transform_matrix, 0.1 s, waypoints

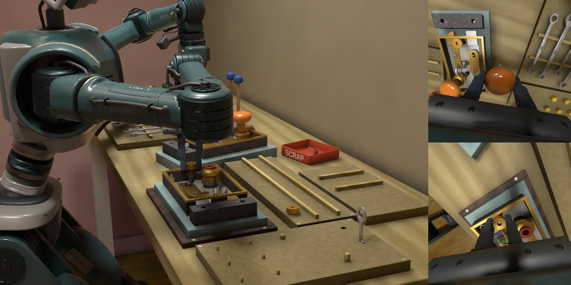R 298 -108 53, -1 0 -100, 99 -14 -1, 23. L 339 232 148, 0 0 -100, -20 98 0, 51. Base. Camera 201 -1373 460, 11 96 -27, 99 -13 -3
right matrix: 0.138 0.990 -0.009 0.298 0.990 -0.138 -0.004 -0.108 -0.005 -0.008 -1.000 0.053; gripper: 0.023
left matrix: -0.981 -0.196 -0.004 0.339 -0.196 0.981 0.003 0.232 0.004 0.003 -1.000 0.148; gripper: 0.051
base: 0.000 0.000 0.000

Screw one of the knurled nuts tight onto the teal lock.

right matrix: 0.735 0.678 0.001 0.299 0.678 -0.735 -0.014 -0.108 -0.009 0.011 -1.000 0.054; gripper: 0.013
left matrix: -0.982 -0.188 -0.005 0.340 -0.188 0.982 0.001 0.231 0.004 0.002 -1.000 0.149; gripper: 0.041
